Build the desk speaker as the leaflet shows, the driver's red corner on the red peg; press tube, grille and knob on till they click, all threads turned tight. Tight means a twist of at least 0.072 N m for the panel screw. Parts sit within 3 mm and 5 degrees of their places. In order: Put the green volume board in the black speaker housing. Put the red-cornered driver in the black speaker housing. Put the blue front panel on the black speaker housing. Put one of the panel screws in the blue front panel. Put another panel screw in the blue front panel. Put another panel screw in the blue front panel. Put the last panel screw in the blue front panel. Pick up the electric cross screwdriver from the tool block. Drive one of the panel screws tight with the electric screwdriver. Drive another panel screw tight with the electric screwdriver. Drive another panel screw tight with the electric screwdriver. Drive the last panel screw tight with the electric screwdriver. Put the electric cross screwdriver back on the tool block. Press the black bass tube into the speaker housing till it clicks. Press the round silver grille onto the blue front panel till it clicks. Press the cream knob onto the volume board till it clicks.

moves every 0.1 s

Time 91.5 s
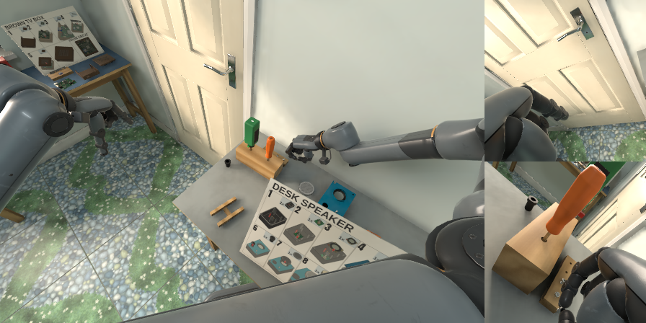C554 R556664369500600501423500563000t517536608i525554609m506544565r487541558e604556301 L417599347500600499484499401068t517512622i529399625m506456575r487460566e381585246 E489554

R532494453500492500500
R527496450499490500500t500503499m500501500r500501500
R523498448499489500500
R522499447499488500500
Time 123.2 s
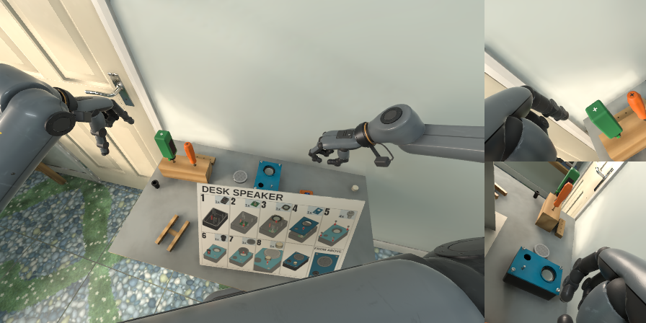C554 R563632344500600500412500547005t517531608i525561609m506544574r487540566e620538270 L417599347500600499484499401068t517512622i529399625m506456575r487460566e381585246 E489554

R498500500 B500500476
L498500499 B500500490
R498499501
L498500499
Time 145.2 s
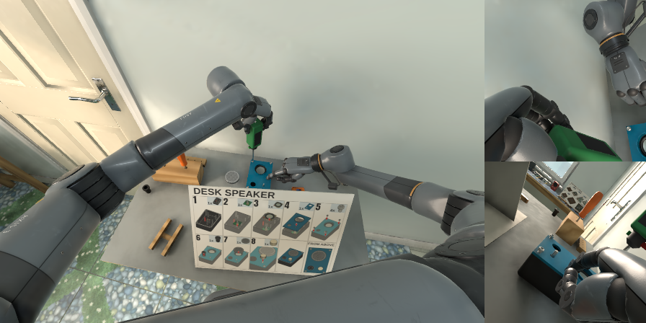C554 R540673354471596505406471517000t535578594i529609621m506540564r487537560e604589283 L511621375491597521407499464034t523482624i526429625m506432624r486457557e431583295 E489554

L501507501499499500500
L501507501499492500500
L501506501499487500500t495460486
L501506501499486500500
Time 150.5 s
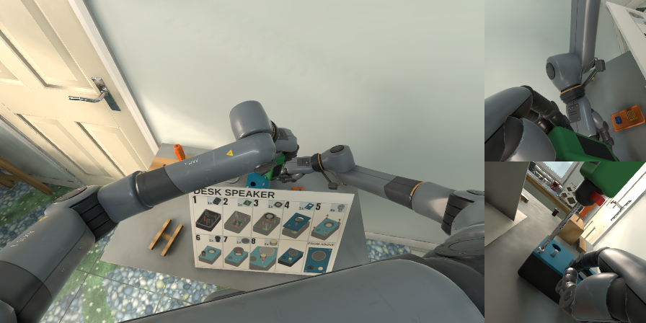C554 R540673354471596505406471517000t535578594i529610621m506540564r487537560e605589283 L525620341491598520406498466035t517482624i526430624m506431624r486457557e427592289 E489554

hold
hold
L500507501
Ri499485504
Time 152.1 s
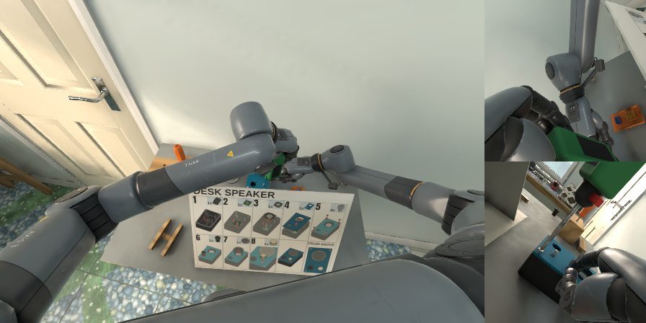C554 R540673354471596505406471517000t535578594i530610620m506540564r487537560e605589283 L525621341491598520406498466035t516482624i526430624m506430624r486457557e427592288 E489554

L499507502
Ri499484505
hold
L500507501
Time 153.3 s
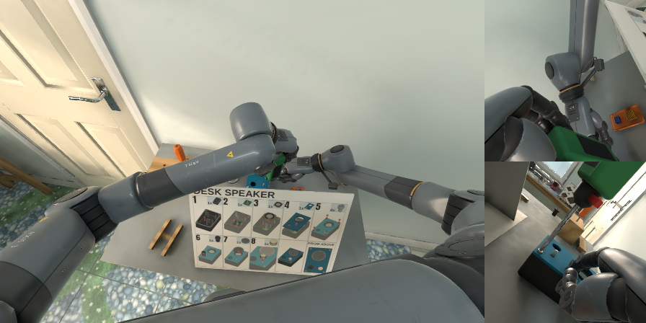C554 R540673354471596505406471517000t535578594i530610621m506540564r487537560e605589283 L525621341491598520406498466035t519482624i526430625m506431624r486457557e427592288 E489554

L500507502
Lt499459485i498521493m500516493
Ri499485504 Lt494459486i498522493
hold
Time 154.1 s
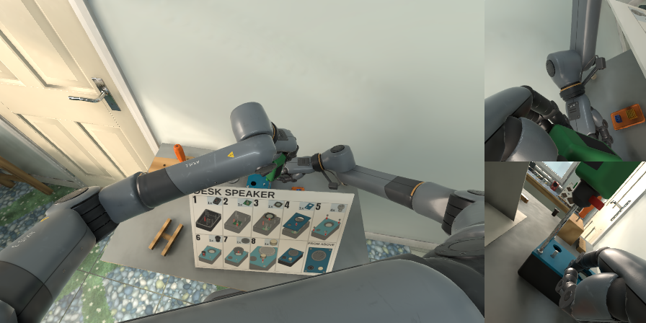C554 R540673354471596505406471517000t535578594i529609621m506540564r487537560e605589283 L525621341490598519407498464034t525482623i526428625m506433624r486457557e428592288 E489554

Ri499487504 Lt491460486m500515493
hold
Ri499487504 L500507502t491460486
L500506502499500500500
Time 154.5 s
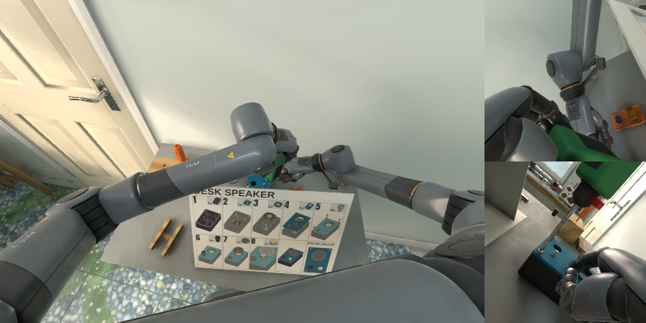C554 R540673354471596505406471517000t535578594i529609621m506540564r487537560e605589283 L525621341490598519407498464035t522482623i526428625m506432624r486457557e427592288 E489554

L500506502499494500500
Ri499487504 L501505503500489500500
L501505503500486500500
L501504503499485500500t496460486i499522493m500519492
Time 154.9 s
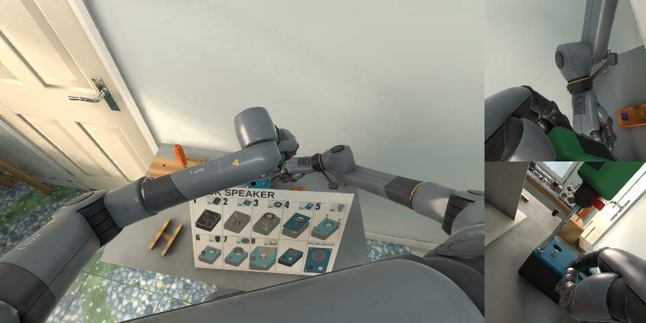C554 R540673354471596505406471517000t535578594i530610621m506540564r487537560e604589283 L525621341488598518414499449035t515481623i526429625m506430624r486457557e430595287 E489554

L500503503499485500500
L499503503500488501500t502460487i499520494
L499502502500494501500
Lt507460487m500521492
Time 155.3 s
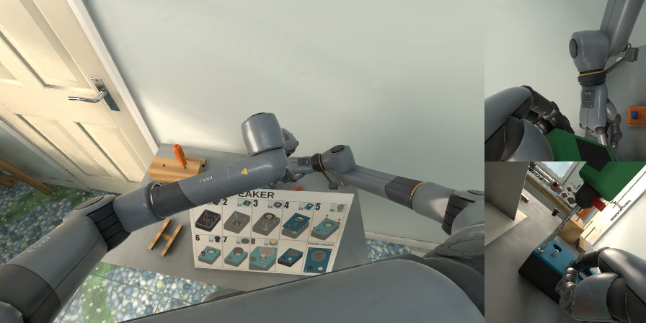C554 R540673354471596505406471517000t535578594i530610621m506540564r487537560e604589283 L525621341486598515424499435035t509482623i525432624m506429624r486457557e432597286 E489554

Ri499486504 L500502501499500501500t509459486
hold
hold
L499501501
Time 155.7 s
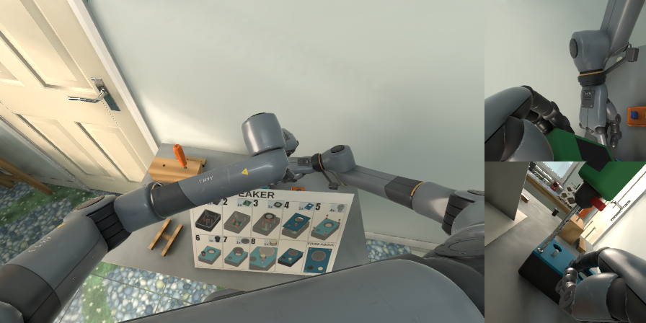C554 R540673354471596505406471517000t535578594i530610621m506540564r487537560e604589283 L525621341486598515424499434035t510482623i525432624m506430624r486457557e432597286 E489554

L499499501t510459486
L500497502e499495504
L499493502e497490507
L495484502500504501500e493489508
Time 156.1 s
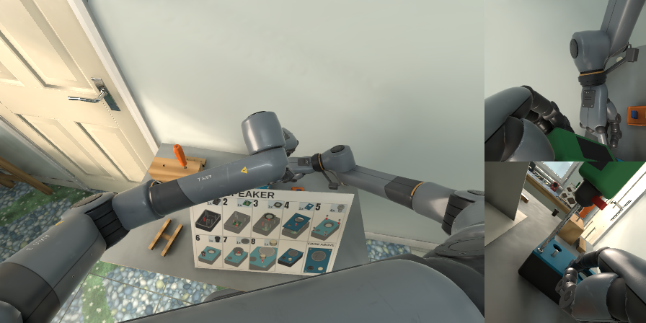C554 R540673354471596505406470517000t535578594i530610621m506540564r487537560e604589283 L524620341485598515424499435035t513483623i526431624m506430624r486457557e432595287 E489554

L490479503499509501500e488489506
L481483504499513500500e479491501
L473491506499516500500
L469498506499517500500t508458485
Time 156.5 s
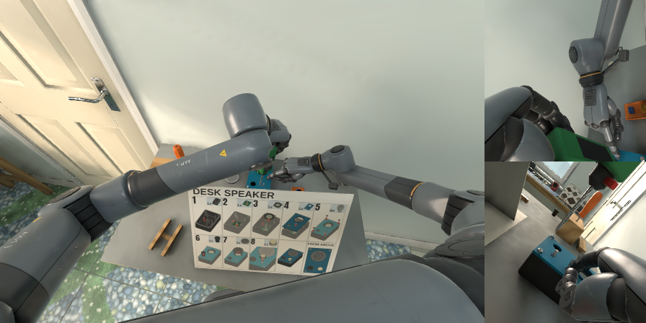C554 R540673354471596505406470517000t535578594i530610621m506540564r487537560e604589283 L517614342487598517414498449035t513483623i526431624m506430624r486457557e423591288 E489554

L470501506499516500500
L476506505500512500500
Ri499487503 L484508504500507500500
L493506503499503500500
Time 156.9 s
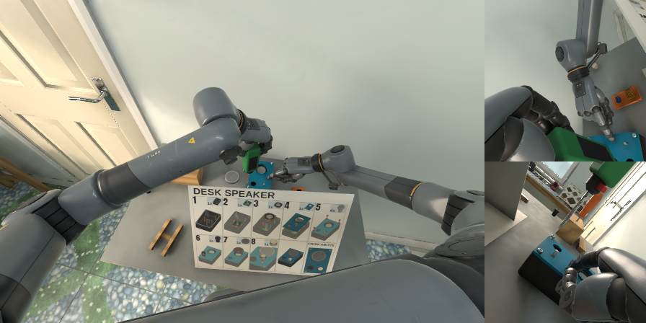C554 R540673354471596505406470517000t535578594i529610621m506540564r487537560e604589283 L507616344491598519406498465035t515482624i526431625m506430624r486457557e414590284 E489554

hold
Ri499486504
Ri499485504 Lt508458485m500519492
L500501501
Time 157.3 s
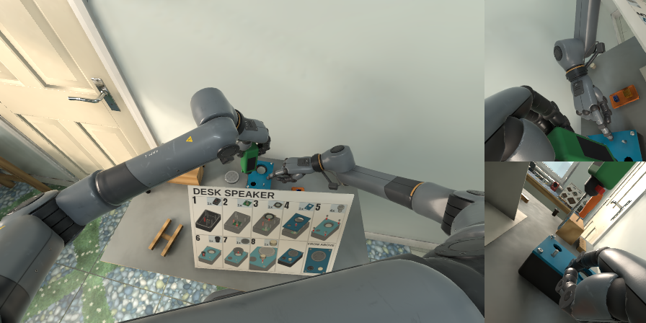C554 R540673354471596505406471517000t535578594i530610620m506540564r487537560e604589283 L506616344491598518406498466035t515482624i526431625m506430624r486457557e413590284 E489554

L500504501500500499500
L501507502500500498500
R503510498i499485505 L501508502
L501507501
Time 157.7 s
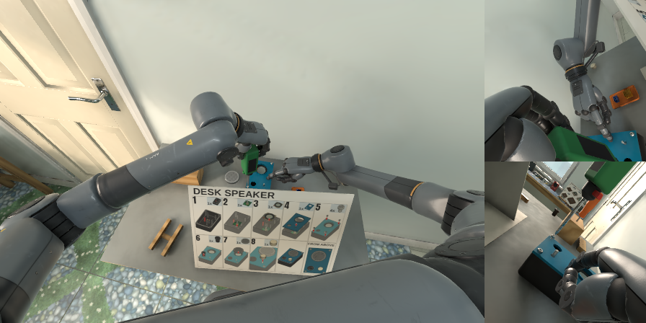C554 R540673354471596505406471517000t535578594i530610620m506540564r487537560e604589283 L506619345493598518406499466035t517482624i526430625m506430624r486457557e413591283 E489554

L501505501
Ri499486505
hold
hold
Ri499485504 L500502501
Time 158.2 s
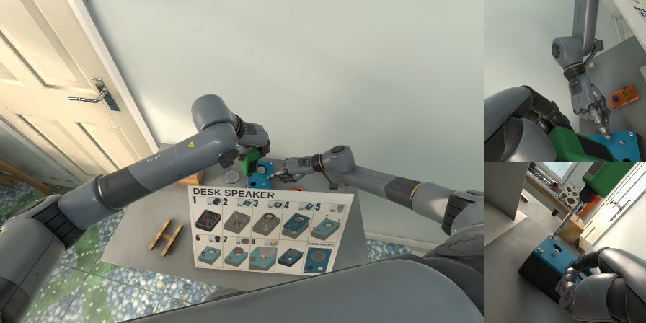C554 R540673354471595505406470517000t535578594i530611621m506540564r487537560e604589283 L506620345492598518406499466035t517482624i526430625m506430624r486457557e413591283 E489554

L500504501
L500505501
Ri499486504
L500506502
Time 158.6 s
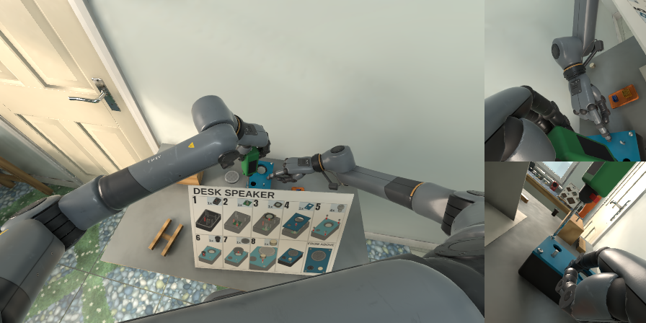C554 R540673354471596505406470518000t535578594i530610621m506540564r487537560e604589283 L507620345493598519406499466035t517482624i526430625m506430624r486457557e414592283 E489554

hold
Ri499486503 L500507502t505459486i499521493m500519493
hold
hold
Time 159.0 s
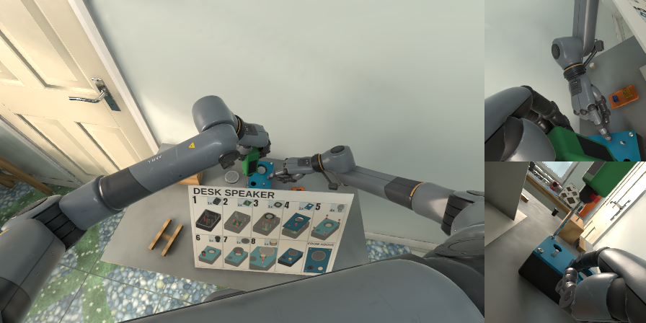C554 R540673354471596505406471518000t535578594i530610620m506540564r487537560e604589283 L507620345493598519406499466035t516482624i526430625m506430624r486457557e414592283 E489554

Ri499486504
Ri499485504
hold
hold
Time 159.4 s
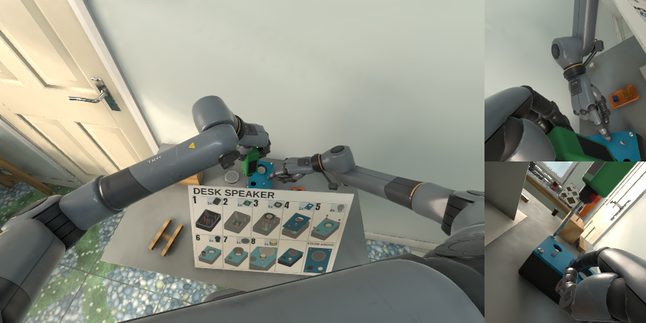C554 R540673354471596505406471518000t535578594i530610620m506540564r487537560e604589283 L507620345493598519406499466035t516482624i526430625m506430624r486457557e414592283 E489554

L499507502
Ri499484505
hold
Ri499485505
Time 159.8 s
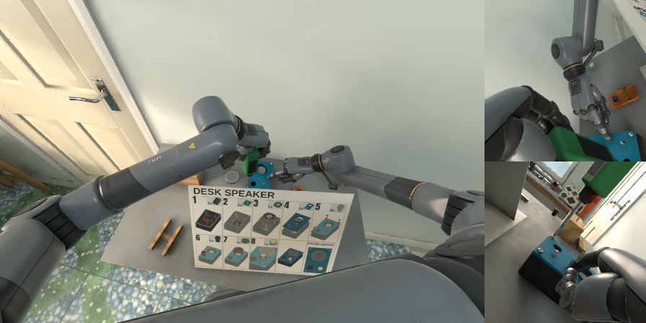C554 R540673354471596505406471518000t535578594i529610621m506540564r487537560e604589283 L507620345493598519406499466035t516482624i526430625m506430624r486457557e414592283 E489554

hold
Ri499486504 L499507502
hold
hold
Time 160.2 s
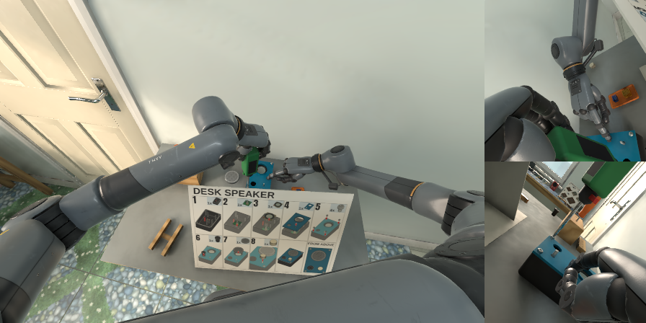C554 R540673354471596505406470518000t535578594i530610621m506540564r487537560e604589283 L507620345493598519406499466035t516482624i526430625m506430624r486457557e414592283 E489554

hold
hold
L499507502
hold
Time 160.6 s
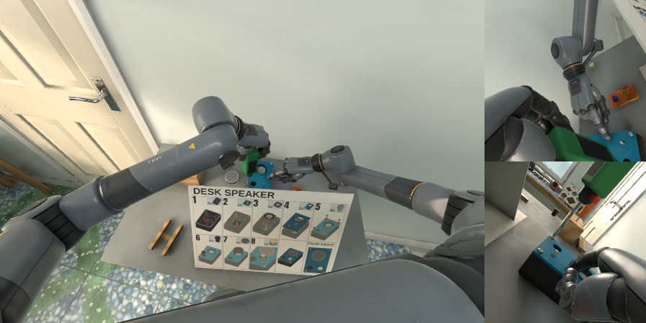C554 R540673354471596505406470518000t535578594i530610621m506540564r487537560e604589283 L507621345493598519406499466035t516482624i526430625m506430624r486457557e414592283 E489554

Ri499486504
Ri499486504
Ri499486504
Ri499486504 L499507502
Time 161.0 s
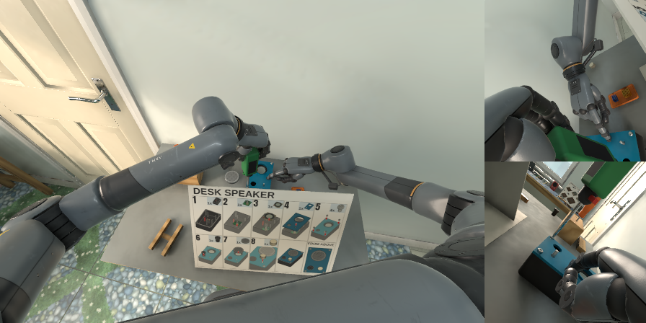C554 R540673354471596505406470518000t535578594i530610621m506540564r487537560e604589283 L507621345493598519406499466035t516482624i526430625m506430624r486457557e414592283 E489554

Ri499486504 Lt507459486
Ri499486504
Ri499486504
Ri499486504 L500507502
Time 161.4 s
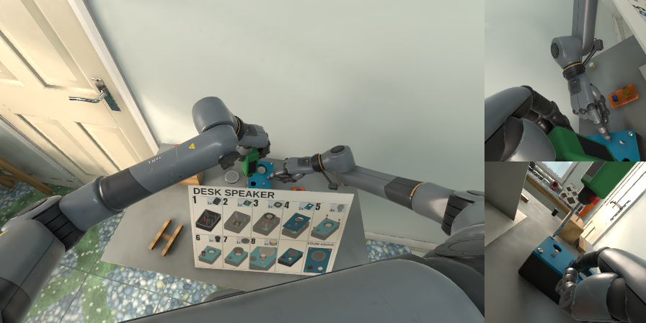C554 R540673354471596505406470518000t535578594i530610621m506540564r487537560e604589283 L507621345493598519406499466035t517482624i526430625m506431624r486457557e414592283 E489554

Ri499486504
Ri499486504
L499507502
hold
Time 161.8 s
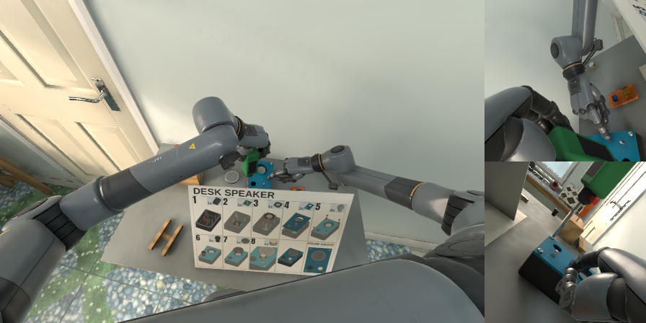C554 R540673354471596505406470518000t535578594i530610621m506540564r487537560e604589283 L507621345493598519406499466035t517482624i526430625m506431624r486457557e414592283 E489554

hold
hold
hold
hold
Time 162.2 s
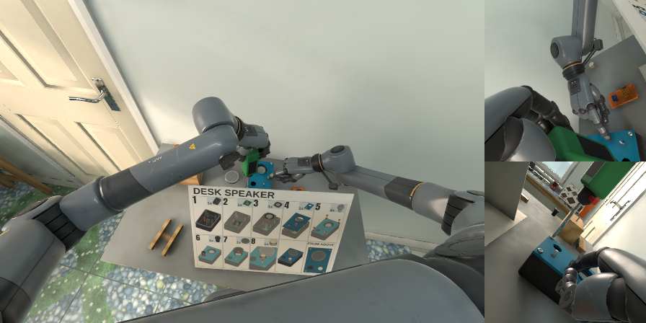C554 R540673354471596505406470518000t535578594i530610621m506540564r487537560e604589283 L507621345493598519406499466035t517482624i526430625m506431624r486457557e414592283 E489554

L499507502
hold
Ri499487504
hold
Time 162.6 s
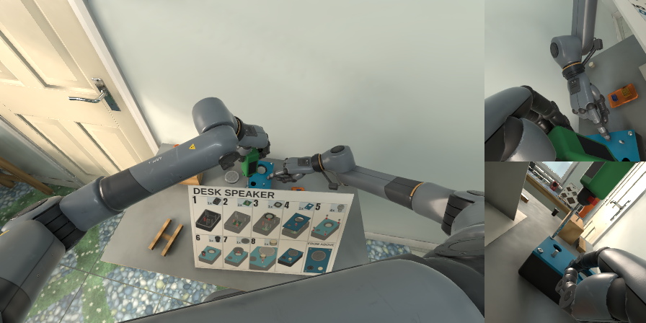C554 R540673354471596505406470518000t535578594i530610621m506540564r487537560e604589283 L507621345493598519406499466035t518482624i526430625m506431624r486457557e414592283 E489554

L500507502
hold
L500507501t502459486m500517493
hold
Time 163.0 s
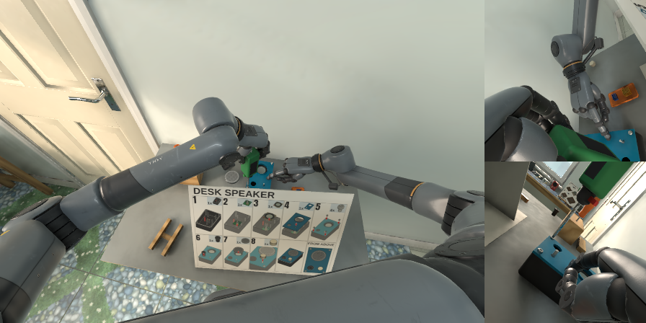C554 R541673354471596505406471518000t535578594i530610621m506540564r487537560e604589283 L507621345492598519406499465034t525482624i526429625m506433624r486457557e414592283 E489554

Lt496459486m500515494
hold
Ri499486503 Lt492459486m500513495
hold
L501507501
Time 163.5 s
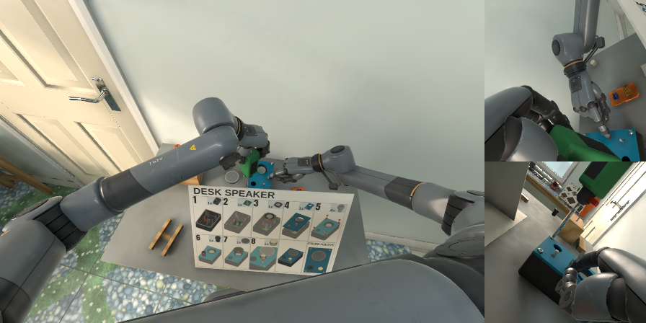C554 R541673354471596505406471518000t535578594i529610620m506540564r487537560e605589283 L506621345492598518407499464034t525482624i526429625m506434624r486457557e414592283 E489554

Ri499486504 Lt491459486m500514494
Ri499487504
hold
L501506501t491459486i499522493
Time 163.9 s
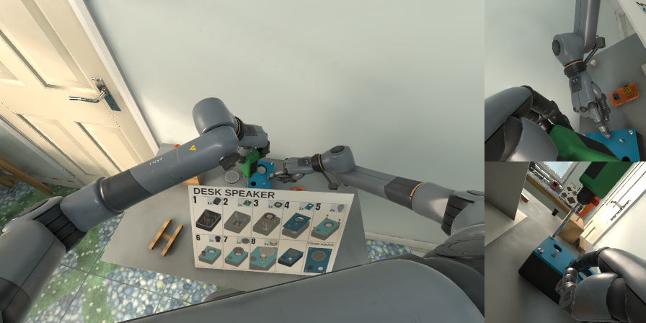C554 R540673354471596505406471518000t535578594i530610620m506540564r487537560e604589283 L506621345492598518407499464034t524482624i526429625m506434624r486457557e414592283 E489554

Ri499485505
hold
R503511499 Lt491459485i499522493
Ri499486504
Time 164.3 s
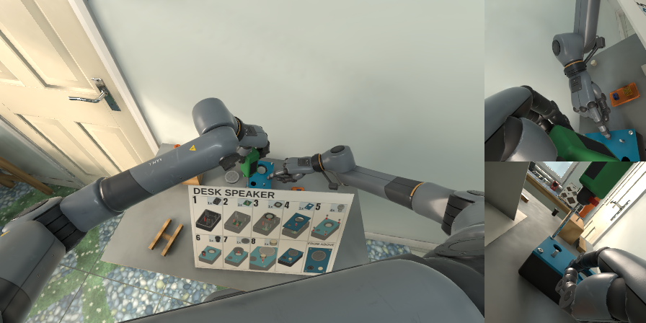C554 R541673354471596505406471518000t535578594i530610621m506540564r487537560e604589283 L506621345492598518407499464035t522482624i526429625m506433624r486457557e414592283 E489554

R502511499
hold
L501506502500501499500t491459485i499522493
L501505502500494500500
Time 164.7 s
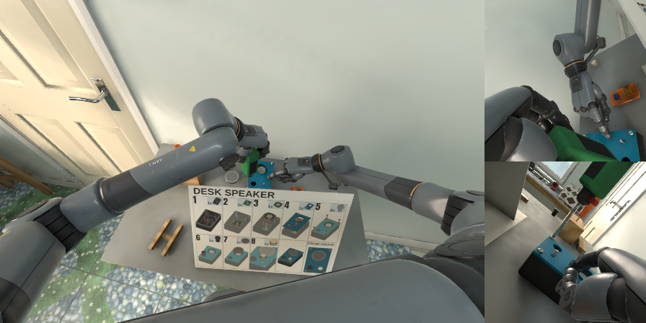C554 R540673354471596505406470518000t535578594i530610621m506540564r487537560e604589283 L506621345492598519407500462035t520482624i526429625m506432624r486457557e414593282 E489554

L502505503499489500500
Ri499486504 L502504503499487500500
Ri499486504 L501503503499486500500t496460486i499521493m500518493
L501503503500486501500
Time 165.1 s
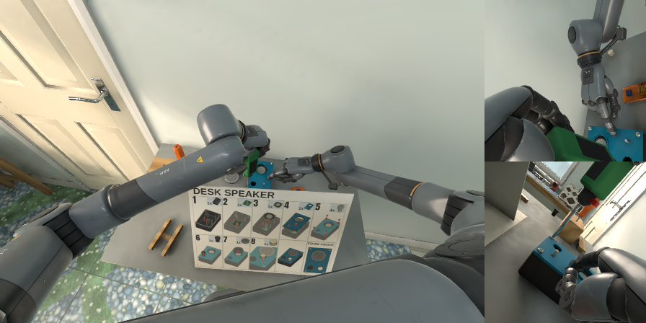C554 R540673354471595505406470517000t535578594i530610621m506540564r487537560e604589283 L507621345489598516418501443035t512481623i526430624m506429625r486457557e416596281 E489554

L500502503500488501500t502461487i499520494m500520492
hold
L500501502499499501500t506460487i499519494
hold
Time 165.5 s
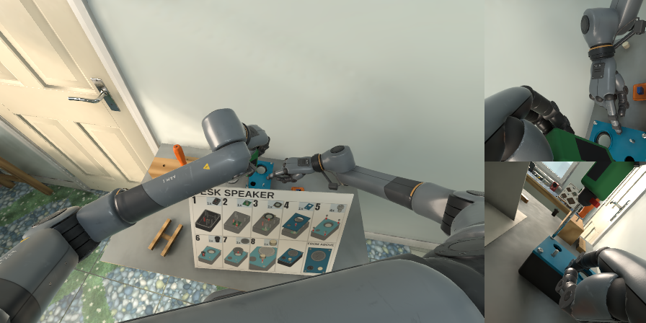C554 R540673354471595505406470517000t535578594i530610620m506540564r487537560e604589283 L507621345488598515425501434035t509482623i525432624m506429624r486457557e418597280 E489554

Lt508460486i499518494
hold
L499500501
L499498501t508459486
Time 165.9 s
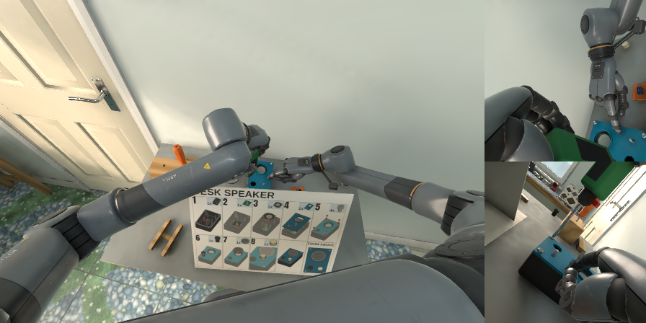C554 R540673354471595505406470517000t535578594i530610620m506540564r487537560e604589283 L507621345487598515424500434035t510482623i526431624m506429624r486457557e418597280 E489554

L500495501
L501490504499501501500t509459486i499519494
Ri499485505 L504482511499503501500
L508480522500506500500
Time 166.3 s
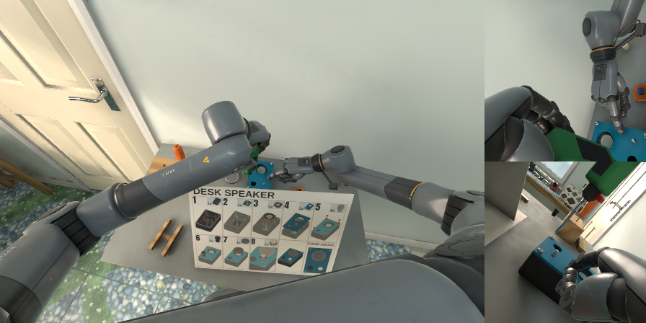C554 R540673354471595505406470517000t535578594i530610621m506540564r487537560e604589283 L507617347487598515423499436035t512482623i526431624m506430624r486457557e419595283 E489554

L515486535500511500500
L522495543500515500500t509459486i499519494
Ri499486504 L531498541500516500500
Ri499486504 L535499534501516499500
